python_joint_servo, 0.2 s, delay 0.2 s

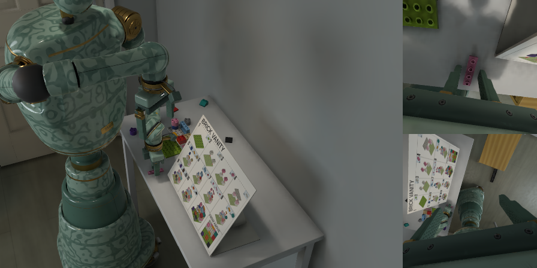R joints 125 24 -105 88 -96 109 -154, 465 -103 512, 0 0 -100, 0 -100 0, 110. L joints 1 26 -48 109 48 -106 138, 233 143 16, -1 1 -100, 81 -59 -1, 34. Torso joints 418. Base. Camera 1122 -869 1302, -43 64 -63, 83 56 2
right.servo_j([2.189, 0.412, -1.840, 1.541, -1.680, 1.898, -2.693])
right.gripper.move(0.110)
left.servo_j([0.010, 0.448, -0.836, 1.895, 0.837, -1.854, 2.411])
left.gripper.move(0.034)
torso.move(0.418)
base.move(0.000, 0.000, 0.000)

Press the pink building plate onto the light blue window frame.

left.servo_j([0.011, 0.446, -0.837, 1.886, 0.832, -1.844, 2.405])
left.gripper.move(0.000)
